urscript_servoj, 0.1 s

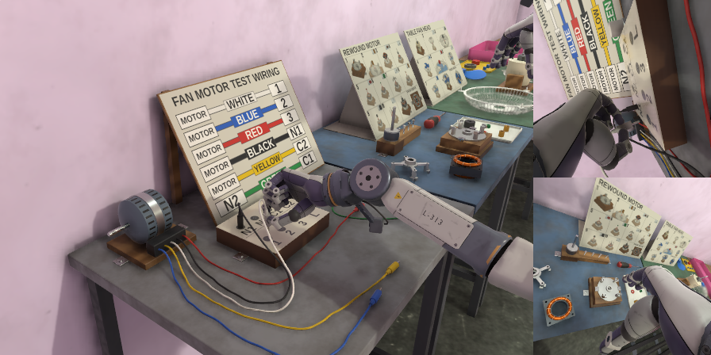R joints 101 15 -86 104 -115 93 -92, 520 43 1073, 0 0 -100, 100 0 0, 96, tips 15 -12 123, 21 106 124, 4 106 125, -13 107 122, -28 104 102. L joints -30 34 46 106 10 -39 -33, 336 735 881, 3 88 -48, -100 1 -4, 1, tips 18 -34 106, 19 -56 108, 7 -44 67, -10 -41 60, -22 -40 55. Torso joints 679. Camera -381 954 1326, 86 -27 -43, -30 -95 0
servoj([1.7555, 0.2535, -1.5011, 1.8197, -2.0155, 1.6296, -1.6035]) # right
rq_move(0) # right
set_thumb([0.015, -0.012, 0.123]) # right
set_index([0.021, 0.106, 0.124]) # right
set_middle([0.004, 0.106, 0.125]) # right
set_ring([-0.013, 0.107, 0.122]) # right
set_little([-0.028, 0.104, 0.102]) # right
servoj([-0.5279, 0.5884, 0.7970, 1.8539, 0.1740, -0.6798, -0.5679]) # left
rq_move(253) # left
set_thumb([0.018, -0.034, 0.106]) # left
set_index([0.019, -0.056, 0.108]) # left
set_middle([0.007, -0.044, 0.067]) # left
set_ring([-0.010, -0.041, 0.060]) # left
set_little([-0.022, -0.040, 0.055]) # left
set_torso([0.679])

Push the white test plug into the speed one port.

servoj([-0.5231, 0.5838, 0.7947, 1.8520, 0.1638, -0.6767, -0.5679]) # left
rq_move(255) # left
set_thumb([0.018, -0.037, 0.105]) # left
set_index([0.019, -0.053, 0.106]) # left
set_little([-0.021, -0.040, 0.054]) # left
